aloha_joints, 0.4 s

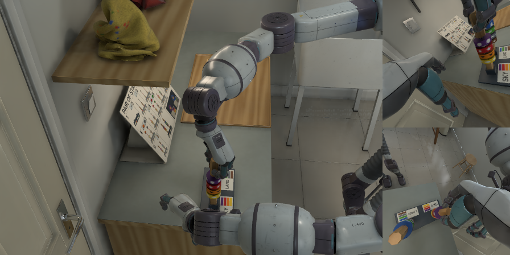R joints 101 -13 -88 51 100 -84 -69, 678 324 244, 23 -26 -94, -64 69 -35, 23, tips 21 36 153, 33 80 155, 8 80 155. L joints 65 64 -55 74 119 -48 -61, 765 486 146, 17 -18 -97, -67 70 -25, 119, tips 22 14 152, 30 -130 154, 6 -130 154. Torso joints 527. Base. Camera 601 1229 1225, 12 -73 -67, -99 -12 -4
[1.126, 1.120, -0.959, 1.291, 2.070, -0.838, -1.066, 1.00, 0.022, 0.014, 0.152, 0.030, -0.130, 0.154, 0.006, -0.130, 0.154, 1.759, -0.233, -1.535, 0.891, 1.741, -1.460, -1.207, 0.19, 0.021, 0.036, 0.153, 0.033, 0.080, 0.155, 0.008, 0.080, 0.155, 0.527, 0.000, 0.000, 0.000]

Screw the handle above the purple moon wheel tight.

[1.128, 1.121, -0.959, 1.292, 2.069, -0.839, -1.065, 1.00, 0.022, 0.014, 0.152, 0.030, -0.130, 0.154, 0.006, -0.130, 0.154, 1.796, -0.148, -1.602, 1.048, 1.625, -1.250, -0.320, 0.07, 0.022, 0.048, 0.150, 0.032, 0.072, 0.152, 0.009, 0.071, 0.151, 0.526, 0.000, 0.000, 0.000]
